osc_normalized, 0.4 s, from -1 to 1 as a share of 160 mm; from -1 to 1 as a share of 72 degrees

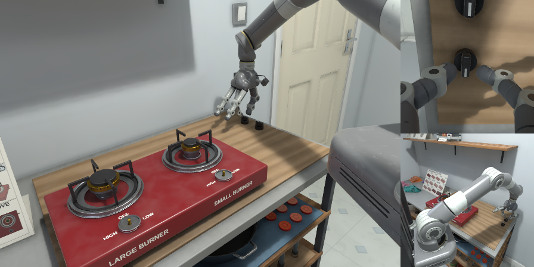R 733 176 881, -3 4 -100, -51 86 5, 24, tips 0 -25 175, 30 124 157, 0 22 178, -30 125 157. Base. Camera -275 455 1289, 90 -8 -43, -12 -99 -6

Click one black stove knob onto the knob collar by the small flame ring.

[0.001, 0.001, -0.080, 0.000, 0.000, 0.000, 0.78, 0.000, 0.031, -0.007, 0.000, -0.008, 0.003, 0.000, -0.042, -0.012, 0.000, -0.010, 0.003, 0.000, 0.000, 0.000]
